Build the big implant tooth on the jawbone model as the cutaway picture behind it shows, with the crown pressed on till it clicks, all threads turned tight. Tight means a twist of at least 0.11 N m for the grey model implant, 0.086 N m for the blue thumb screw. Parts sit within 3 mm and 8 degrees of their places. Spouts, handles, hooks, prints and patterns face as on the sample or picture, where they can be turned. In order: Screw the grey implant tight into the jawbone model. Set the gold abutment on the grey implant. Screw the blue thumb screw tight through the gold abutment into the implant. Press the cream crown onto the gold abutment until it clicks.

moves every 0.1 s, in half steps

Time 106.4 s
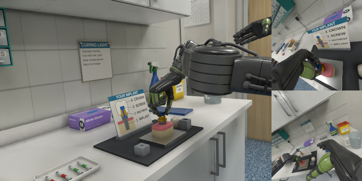C508 R613482468425545451446502584096t515488623i521606624m504606625r487607622l472604602e702525473 L516543431500600500600500501013t515468625i524438626m506440626r490460566l479461559e535505355

Lt500493497i499506498m500502498r500500497l500500497
Lt500493498
Lt501491497i499506498m500503499r500500497l501500497
L500498497500502500500t501487496i498508498m500504499r500500497l501499497
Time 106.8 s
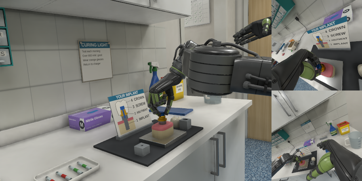C508 R613482468425545451446502584096t515488623i521606624m504606625r487607622l472604602e702525473 L516543431500600500600500500012t515467624i524440625m506441624r490460563l479461556e535505355

L500498497502526499500t502484495i498509497m499506498r500500497e492498478
L500498497502558499500t502483494i498510496m499506497r500500497l500499498
L500498497500586500500t502483494i498511496r500500497l500500498
L500498497500602500500t502481493i498512496m500507497l500500498
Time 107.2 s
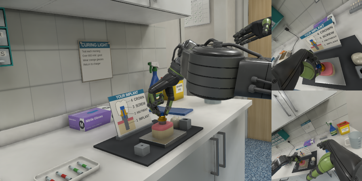C508 R613481468425545451446502584096t515488623i521606624m504606625r487607622l472604602e702525473 L516544431500600500592500462010t516466624i524439625m506443624r491460559l479460553e532507345

L500498497502604499500t502478492i498514495m500507497r500499498l500499498e485516432
L500498497502600499500t501476491i498516495m500508497
L502498499502596499500t498477491i497517494r499499499
L503498500502594499500t496478490i497518493m500506497r499499499l500499499
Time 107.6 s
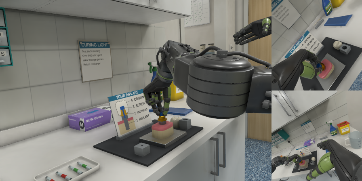C508 R612481468425545451446502584096t515488623i521606624m504606625r487607622l472604602e702525473 L516544431500600500549500413007t521464624i524438626m506445623r491459558l479459552e530511334

L501498502502592499500t493483493i497516494m500503498
L504498502500588500500t491484493i498514495m500501499r500499499
L506496501501580502500t489484494i498515495m501500500r500499499
L506496501503552500500i497517494m501498501r500498499
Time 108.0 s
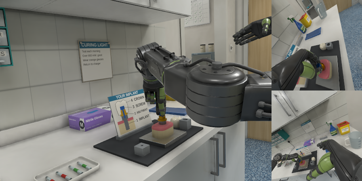C508 R612482468425545451446502584096t515488623i521606624m504606625r487607622l472604602e702525473 L515544431500600500478500403005t522463623i524437626m505449622r490458556l478458551e530515340

Lt489485494
L507496499t488486495i498513496m501496502
Lt487488495m501495502
L507496499498502501500t493491496i499510497m500496501
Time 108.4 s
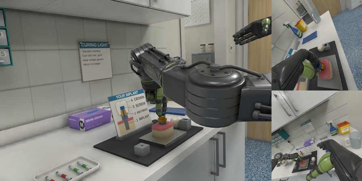C508 R612481468425545451446502584096t515488623i521606624m504606625r487607622l472604602e702525473 L515544431501600501470501405006t515463623i524437626m506449622r490457556l478458551e530515341

L509496498498510501500t507498500i499503499m500499500
L509496498498514501500t511504501i499498500
L509488498498512501500t511505501i499496500m500498500
L509480498500506503500t509506501i499495500m500495501
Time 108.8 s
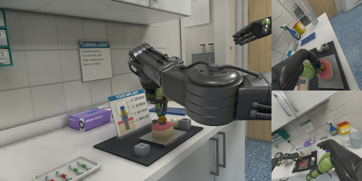C508 R612482468425545451446502584096t515488623i521606624m504606625r487607622l472604602e702525473 L515544432500600501464501407008t515465623i524435626m506448622r490457556l478458551e531515343

L514464504502504506500t503518501i500485499m500477502r500502504l500501504e502478512
L516458513503506510500t498524501i500482499m500466501r500501503l500501503
L525466536506508513500t496519500i500486499m500473501r500502507l501502506
L537482560507510515500t496509500i500494500m500489501r500500504l500500503
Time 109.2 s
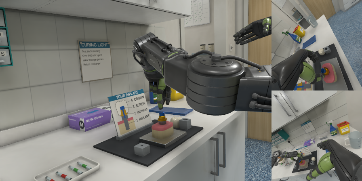C508 R613481468425545451446502584096t515488623i521606624m504606625r487607622l472604602e702525473 L518536436494600504458501409055t519487625i524417625m506417624r490459560l478460554e532511346

L547496575508512516500t497503500i500499500m501500501r500500504l500500503
L550506578510512518500t498501500r500500502l500500502
L548520577511512519500r500500502e519504551
L546532571511512519500e519508544
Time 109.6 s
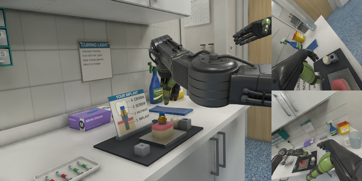C508 R613482468425545451446502584096t515488623i521606624m504606625r487607622l472604602e702526473 L528538454481598512450501413058t516490624i524416625m507416625r490459564l478460558e536511358

L538542555510512515500r500501501l500500501
L528546537507510512500r500501501
L514542517505506509500
L505528503504502505500r500500501l501501501
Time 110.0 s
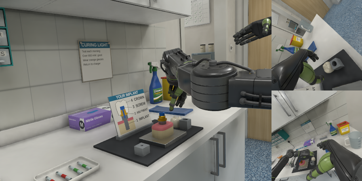C508 R613482468425545451446502584096t515488623i521606624m504606625r487607622l472604602e702525473 L534547463473594518444500417058t515490624i524416625m507417625r490460565l478460559e538515363

L499514496
L499506496501500502500
hold
hold
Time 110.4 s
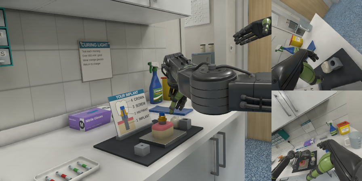C508 R613481468425545451446502584096t515488623i521606624m504606625r487607622l472604602e702525473 L533550463472594519444500417058t515490624i524416625m507417625r490460566l479461560e538517362

hold
L500498497
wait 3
L500506497
L500514497
L503522497
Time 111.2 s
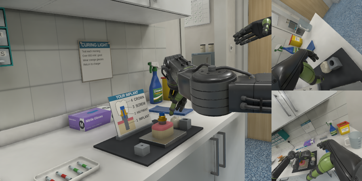C508 R613481468425545451446502584096t515488623i521606624m504606625r487607622l472604602e702525473 L533551463472594519444500417058t515490624i524416625m507417625r490460566l479461560e537518362

L503522497500498500500
L500516497
L500506497
hold
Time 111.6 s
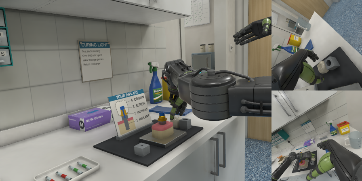C508 R613482468425545451446502584096t515488623i521606624m504606625r487607622l472604602e702525473 L533555463472594519445500417058t515490624i524416625m507417625r490460566l479461560e537520362

hold
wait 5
L500506500t500497500i500501500m500502500
L500514500t500491500i500504500m500504500r500500498l500500498
L500522497t500496500i500502500m500502500r500500499l500500499
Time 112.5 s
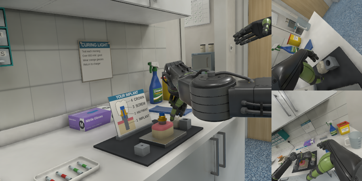C508 R613481468425545451446502584096t515488623i521606624m504606625r487607622l472604602e702525473 L533557463472594519445500417054t516487624i524418625m507418625r490460566l479461559e537520362

L500524497t500491499i500505500m500505499r500500498l500499498
L500518497t499497500i500510500m500505500r500500501l500500501
L500508497t499497500i500505500m500505500
Lt500502501i500505500m500504501
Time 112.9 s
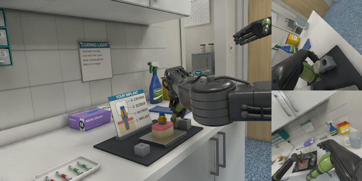C508 R613481468425545451446502584096t515488623i521606624m504606625r487607622l472604602e702525473 L533561463472594519445500417042t515481624i524425626m507424625r490460566l479461559e537523361

Lt500502500i500499500m500505500
Lt500498500i500502500m500501500
Lt501490498i499505499m500503498r500500498l500500499
Lt501483497i499508499m500506498r500500497l501500497
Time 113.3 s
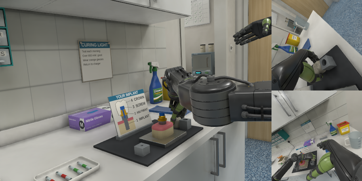C508 R613481468425545451446502584096t515488623i521606624m504606625r487607622l472604602e702525473 L533561463472594519445500417040t515481624i524426626m507426625r490460566l479461559e537523361

Lt501483497i499508499m499507498
L502496499t501483497i499510498m499509498r500500497l501499497
L502492499r500500497l501499497e501492504
L502484499e501488504
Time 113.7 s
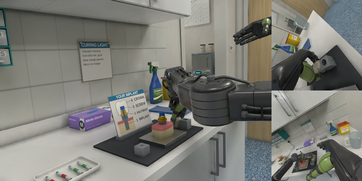C508 R613482468425545451446502584096t515488623i521606624m504606625r487607622l472604602e702525473 L533561463472594519445500417038t515480624i523427625m506427625r490460562l479460555e537522362

L500470497m500508498r500500497l500500498e501486504
L499458496502502499500e500482500
L498448491500504500500r500499497l500500498
L493438485500504500500
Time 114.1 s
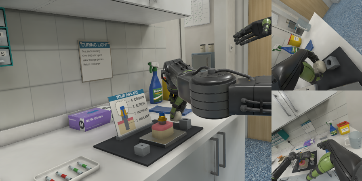C508 R613482468425545451446502584096t515488623i521606624m504606625r487607622l472604602e702526473 L533553463472594519443500418038t515480624i523427625m506427625r491460559l479460553e537518361

L485428473500504500500
L477428457500506500500r499499499l500499499
L468432440500506500500
L461440428500506500500
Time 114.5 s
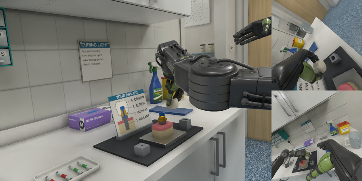C508 R613481468425545451446502584096t515488623i521606624m504606625r487607622l472604602e702526473 L530540456473594521440500420038t515480624i523427625m506427625r490459557l479460552e535512356

L456454419500508500500r500499499l500499499e481484443
L455470415500508500500
L459488422500506500500
L465506436499504498500
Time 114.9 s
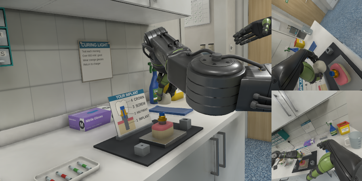C508 R613481468425545451446502584096t515488623i521606624m504606625r487607622l472604602e702525473 L519531437474594523436501423038t515480624i523427625m506427625r490458556l478458551e531511342

L480514460499504498500
L492518481
L499514493
L502506499
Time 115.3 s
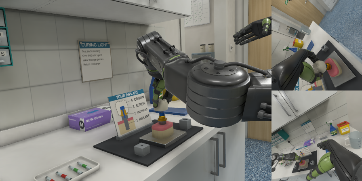C508 R612482468425545451446502584096t515488623i521606624m504606625r487607622l472604602e702525473 L516535431475594523434501425038t515480624i523427625m506427625r490458556l478458551e530514337

L502500499
hold
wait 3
Lt500483496r500499500
hold
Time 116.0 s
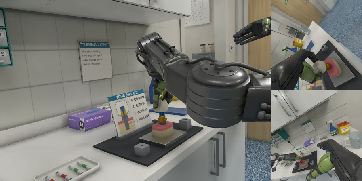C508 R612481468425545451446502584096t515488623i521606624m504606625r487607622l472604602e702525473 L516536431475594523435501424038t515480624i523427625m506427625r490458556l478458551e530514337

hold
L504500499500498500500t501481496i499510498
L506504501500496500500t502480496m500509498
L504510499i499511498
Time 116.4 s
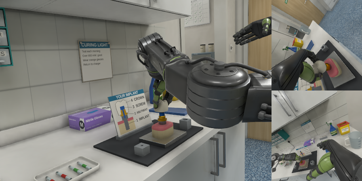C508 R612481468425545451446502584096t515488623i521606624m504606625r487607622l472604602e702525473 L516536431475594522435501424038t514480624i523427625m506427625r490457556l478458551e530514337

L504518499
L503524497
L502524499
L502516499
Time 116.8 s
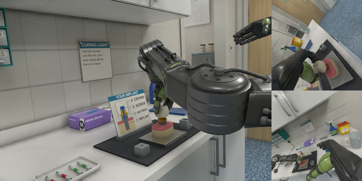C508 R612481468425545451446502584096t515488623i521606624m504606625r487607622l472604602e702525473 L516541432474594522436501423038t514480624i524427625m506427625r490457556l478458551e530517336

L500510497
hold
hold
hold
L500500497t503469490i498517496m500515495l500500501
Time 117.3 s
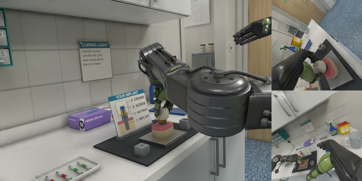C508 R613481468425545451446502584096t515488623i521606624m504606625r487607622l472604602e702525473 L516543432475594522436501423038t514480624i524427626m506427625r490457556l478458551e529517336

L500502497t505456481i498524492m499522491
L499504498t506455481i498525492
L500508500t506455480i497526491m499524490
L498512501l500500499
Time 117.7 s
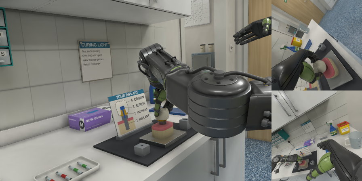C508 R613481468425545451446502584096t515488623i521606624m504606625r487607622l472604602e702525473 L516543432474594522436501423036t514478624i525427625m506427625r490457556l478458551e529518335

L496516501i496526492
L496522501e498500501
L494526502
L493526501
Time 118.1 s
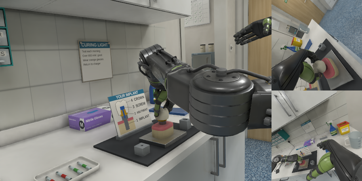C508 R613481468425545451446502584096t515488623i521606624m504606625r487607622l472604602e702526473 L516544432474594523436501423036t513479624i524428625m506427625r490457556l478458551e530517336

L491526502
L493522501
L494518499
L496510498
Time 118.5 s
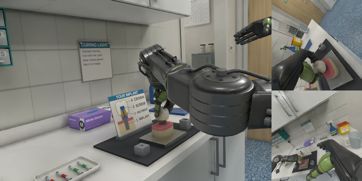C508 R613481468425545451446502584096t515488623i521606624m504606625r487607622l472604602e702526473 L516544432474594523436501423036t513479624i524428625m506427625r490457556l478458551e530517336

L500502497
L502496496
L502492496
L503490495
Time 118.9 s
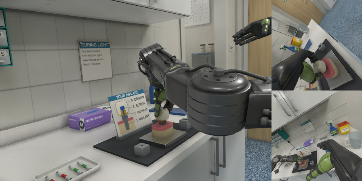C508 R612482469425545451446502584096t515488623i521606624m504606625r487607622l472604602e702526473 L516543432475594522436500423036t513479624i524428625m506427625r490457556l478458551e529517336

L503488495
hold
hold
L503490495t503475493i499513497m500512496
L502492496t500501500i500501500m500501500
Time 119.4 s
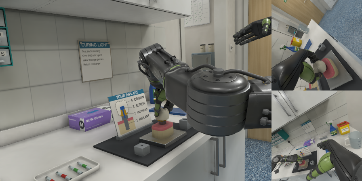C508 R612481468425545451446502584096t515488623i521606624m504606625r487607622l472604602e702525473 L516543432475594522436501423037t513479624i524427625m506427625r490457556l478458551e529517335

Lt500502500i500498500m500498500
Lt500504500i500496500m500497500
L503488497t501511500i500490500m500491500r500501502l500501501
L503480497t501515499i499484499m500484499r500500504l501502505
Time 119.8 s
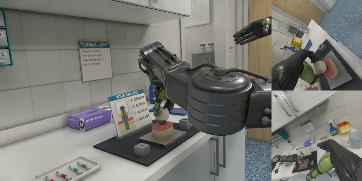C508 R613481468425545451446502584096t515488623i521606624m504606625r487607622l472604602e702525473 L516542431474594522436501423053t514487624i524419626m506419625r490457557l478459551e529516335

L502466499501500502500t501510500i500491500m500488500r500501505l501501504
L503454495t501504500i500497500m500497500r500501503l501502504
L505442478506500501500t501499500i500502500r500503504l501501504
L507434458511500501500t501499500r500502504l500501504
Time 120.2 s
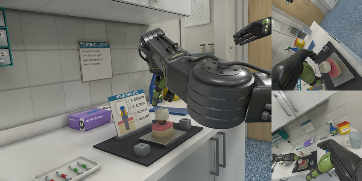C508 R612482468425545451446502584096t515488623i521606624m504606625r487607622l472604602e702525473 L517533429474593524436502423066t515494624i524413625m506412625r490459562l479461556e529513334

L507436437511500501500
L511440429511500501500r500500502
L508454438508500501500l501500501e502490443
L507470455506500501500r500500501
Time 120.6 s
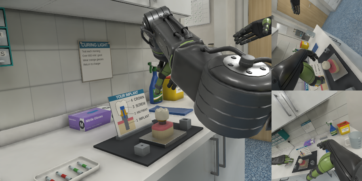C508 R612481468425545451446502584096t515488623i521606624m504606625r487607622l472604602e702525473 L518521416473591532436507424065t515493624i524414625m506413625r490460565l478461559e529512320

L505484475
L504494489
L503496497500500500500
hold
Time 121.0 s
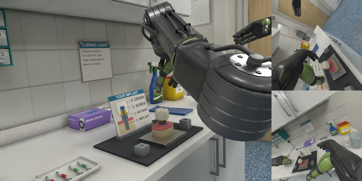C508 R612482468425545451446502584096t515488623i521606624m504606625r487607622l472604602e702525473 L519519413473590533436508424065t515493624i524414625m506413625r490460566l479461560e530511317

hold
hold
hold
hold
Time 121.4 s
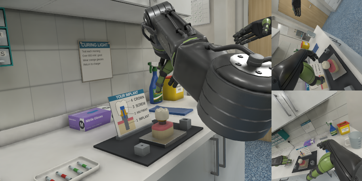C508 R612481468425545451446502584096t515488623i521606624m504606625r487607622l472604602e702525473 L519519413473590533436508424065t515493624i524414625m506413625r490460566l479461560e530511317

L502498499
hold
hold
hold
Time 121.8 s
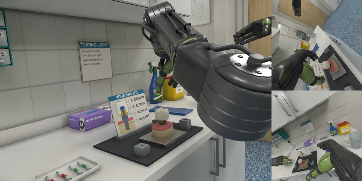C508 R612481468425545451446502584096t515488623i521606624m504606625r487607622l472604602e702525473 L519519413473590533436508424065t515493624i524414625m506413625r490460566l479461560e530511317

done
